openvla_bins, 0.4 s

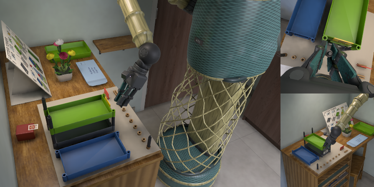R -78 28 1033, -49 80 35, -46 -58 67, 13. Base. Camera 838, 8 -78 -62

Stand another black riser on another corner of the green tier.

77 84 147 128 128 128 0 128 128 128
